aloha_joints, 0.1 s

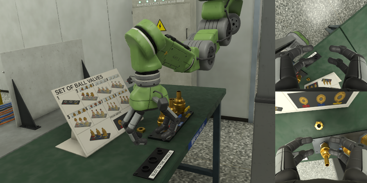R joints -53 15 38 43 140 119 -68, 379 210 120, -1 -1 -100, -15 -99 1, 39, tips 18 -28 131, 18 27 131, -18 27 130, -18 -28 130. L joints 83 -4 63 54 120 148 -96, 134 642 220, 0 0 -100, 67 74 0, 37, tips 19 27 130, 18 -26 131, -18 -26 130, -18 26 131. Torso joints 847. Base. Camera -140 1168 532, 48 -83 -29, -87 -48 -8
[1.453, -0.070, 1.092, 0.945, 2.091, 2.586, -1.670, 0.29, 0.019, 0.027, 0.130, 0.018, -0.026, 0.131, -0.018, -0.026, 0.130, -0.018, 0.026, 0.131, -0.933, 0.261, 0.659, 0.751, 2.446, 2.073, -1.189, 0.31, 0.018, -0.028, 0.131, 0.018, 0.027, 0.131, -0.018, 0.027, 0.130, -0.018, -0.028, 0.130, 0.847, 0.000, 0.000, 0.000]

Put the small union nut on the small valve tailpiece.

[1.454, -0.073, 1.095, 0.945, 2.090, 2.588, -1.673, 0.29, 0.019, 0.026, 0.130, 0.018, -0.027, 0.131, -0.018, -0.026, 0.130, -0.018, 0.026, 0.131, -0.900, 0.401, 0.457, 0.665, 2.565, 1.838, -1.119, 0.31, 0.018, -0.027, 0.131, 0.018, 0.028, 0.131, -0.018, 0.027, 0.130, -0.018, -0.028, 0.130, 0.848, 0.000, 0.000, 0.000]
